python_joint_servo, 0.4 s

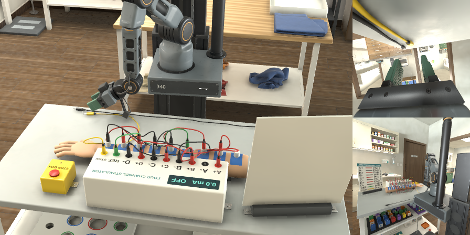R joints 30 41 136 -116 57 -3, 303 -299 59, -3 -85 -53, 100 -3 0, 44. Torso joints 518. Base. Camera 1871 183 1035, -83 -8 -54, -10 99 0
arm.servo_j([0.515, 0.721, 2.375, -2.029, 0.992, -0.048])
arm.gripper.move(0.044)
torso.move(0.518)
base.move(0.000, 0.000, 0.000)

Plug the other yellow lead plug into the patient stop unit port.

arm.servo_j([0.590, 0.811, 2.376, -2.294, 1.038, 0.035])
arm.gripper.move(0.019)
